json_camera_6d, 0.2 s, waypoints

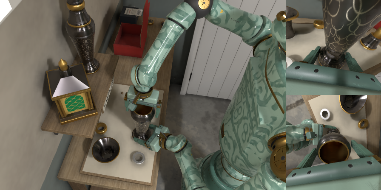R -2 64 973, -3 62 78, -97 -21 13, 110. L -3 174 1115, -74 -15 66, 59 -63 51, 81. Base. Camera 1816, 2 -62 -78
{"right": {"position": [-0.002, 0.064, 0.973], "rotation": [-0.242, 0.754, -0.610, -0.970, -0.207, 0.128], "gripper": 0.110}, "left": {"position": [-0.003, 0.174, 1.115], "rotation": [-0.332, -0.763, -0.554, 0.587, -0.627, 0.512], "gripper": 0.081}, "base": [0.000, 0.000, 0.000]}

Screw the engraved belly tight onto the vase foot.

{"right": {"position": [-0.003, 0.064, 0.974], "rotation": [0.156, 0.774, -0.614, -0.987, 0.105, -0.119], "gripper": 0.110}, "left": {"position": [-0.003, 0.174, 1.116], "rotation": [-0.334, -0.766, -0.550, 0.587, -0.625, 0.514], "gripper": 0.070}, "base": [0.000, 0.000, 0.000]}
